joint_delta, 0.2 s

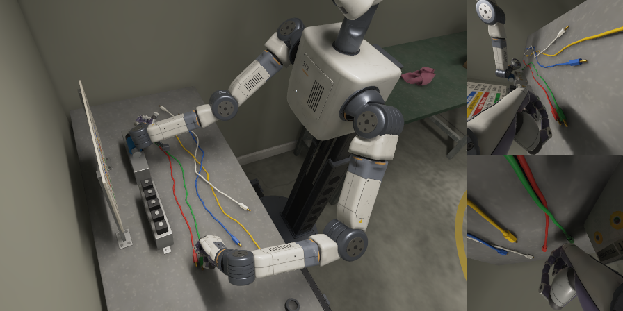R joints 48 -7 26 31 -87 -93 -37, 544 -404 84, -61 -78 9, 37 -39 -85, 0, tips 17 40 106, 20 51 107, 6 44 68, -10 41 60, -22 40 55. L joints 22 32 -14 81 77 -76 -109, 568 251 55, 48 -12 -87, 24 97 0, 0, tips 18 -39 106, 20 -51 107, 6 -44 68, -10 -41 61, -22 -40 55. Torso joints 832. Base. Camera 717 611 1026, -32 -56 -76, -91 40 9

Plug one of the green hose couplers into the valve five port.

R498500500502503506496500t500501500i500498499m500500500r500500499l500500500 L501498499497499501498500t500499499i500501499m500500500r500500500l500500500 B500500500
